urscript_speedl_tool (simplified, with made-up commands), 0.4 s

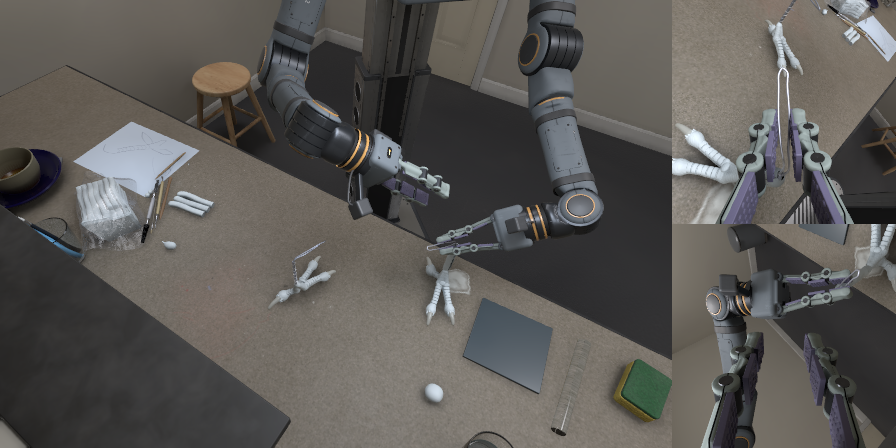R 165 473 450, 83 55 0, -52 79 34, 36. L 233 616 447, -86 50 5, -23 -49 84, 10. Camera 1535, 2 78 63, 100 -2 0

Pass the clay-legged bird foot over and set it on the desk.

right: speedl(in_tool([0.000, 0.000, 0.000, 0.00, 0.00, 0.00]), a=5)
right: rq_move(168)
left: speedl(in_tool([0.000, 0.000, 0.000, 0.00, 0.00, 0.00]), a=5)
left: rq_move(150)
